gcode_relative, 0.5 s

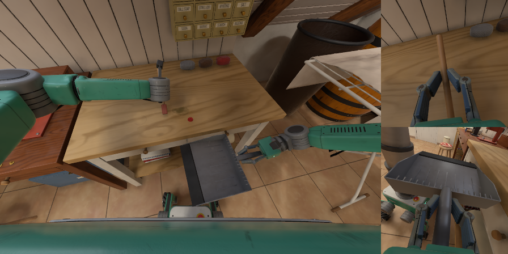R 315 -219 -17, -21 88 -43, 97 24 0, 22. L 662 151 102, 85 21 -48, 24 -97 0, 14. Base. Head 0 55. Camera 116 -2 496, 57 0 -82, 0 -100 0

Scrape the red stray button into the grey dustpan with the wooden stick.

T1 G91 G1 X10.3 Y26.2 Z-7.0 A0.1 B0.4 C0.0 S0.1
T2 G91 G1 X16.9 Y-54.8 Z-13.7 A-1.8 B6.8 C0.6 S1.0
